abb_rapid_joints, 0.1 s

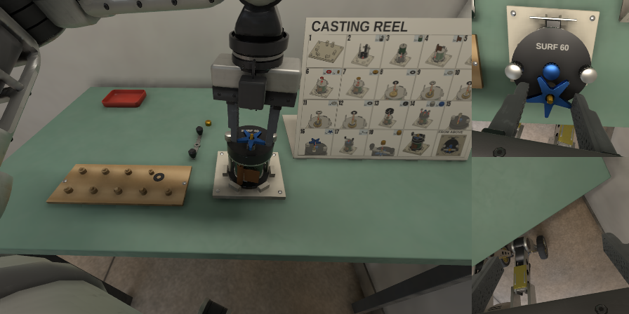R joints 130 64 -103 95 -71 111 -148, 400 -357 1075, 0 0 -100, 0 -100 0, 110. L joints 110 35 -91 112 109 -94 -92, 371 103 990, 0 0 -100, 18 -98 0, 48. Torso joints 329. Base. Head 22 45. Camera 115 30 1204, 65 26 -71, 37 -93 0
T_ROB_R: MoveAbsJ [129.6,64.5,-102.8,94.9,-70.7,111.4,-147.8], vmax, fine, tool0;
T_ROB_R: g_MoveTo 110.0;
T_ROB_L: MoveAbsJ [110.3,35.5,-90.6,111.9,109.5,-93.9,-92.4], vmax, fine, tool0;
T_ROB_L: g_MoveTo 47.9;
Set_torso [329.1];
Set_base [0.0,0.0,0.0];
Set_head [21.7,45.3];

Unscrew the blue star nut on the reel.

T_ROB_R: MoveAbsJ [129.7,64.4,-102.7,94.8,-70.7,111.6,-147.8], vmax, fine, tool0;
T_ROB_L: MoveAbsJ [113.3,35.5,-93.7,112.0,111.0,-91.9,-64.2], vmax, fine, tool0;
T_ROB_L: g_MoveTo 37.9;
Set_torso [328.0];
Set_base [-0.2,0.0,0.0];
